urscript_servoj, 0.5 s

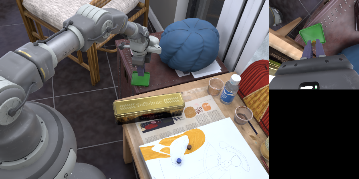R joints -85 90 -1 47 -7 41 78, 112 624 41, 11 2 -99, -21 98 0, 16. Torso joints 91. Camera 466 -187 1021, -27 56 -78, 89 46 2
servoj([-1.4886, 1.5622, -0.0261, 0.8279, -0.1202, 0.7215, 1.3670])
rq_move(211)
set_torso([0.091])

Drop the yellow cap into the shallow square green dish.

servoj([-1.4907, 1.6274, -0.0266, 0.7578, -0.1184, 0.7274, 1.3695])
rq_move(227)
